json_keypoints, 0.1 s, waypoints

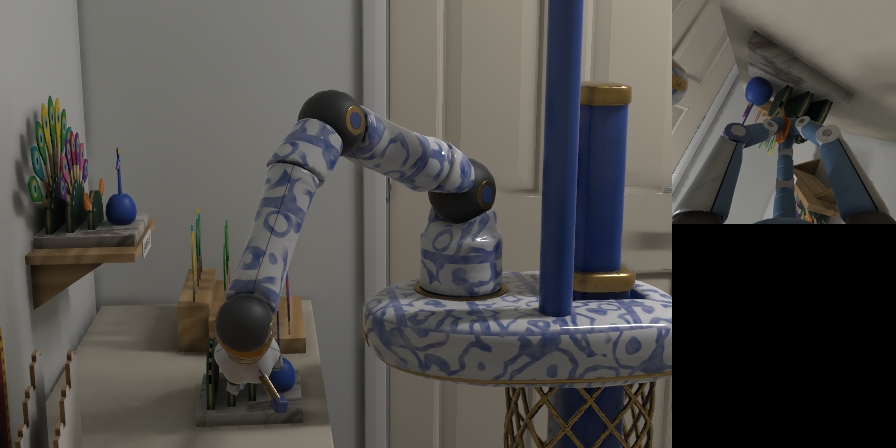R 420 181 874, 0 -83 -56, 100 0 1, 0, tips 0 -7 145, 4 5 145, -5 5 144. Base. Camera 385 1615 1394, -7 -98 -20, -100 7 -1
{"arm": {"points": [419.5, 280.7, 940.1, 409.9, 180.9, 873.4, 429.9, 180.9, 873.6], "thumb": [0.0, -7.3, 145.4], "index": [4.5, 5.0, 145.0], "middle": [-5.1, 5.2, 144.4]}, "base": [0.0, 0.0, 0.000]}

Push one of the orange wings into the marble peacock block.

{"arm": {"points": [418.2, 268.2, 933.1, 388.1, 169.5, 864.5, 449.9, 169.5, 865.2], "thumb": [0.0, 23.5, 121.4], "index": [-28.0, -16.6, 109.0], "middle": [27.2, -15.9, 110.4]}, "base": [-0.2, -0.2, 0.000]}
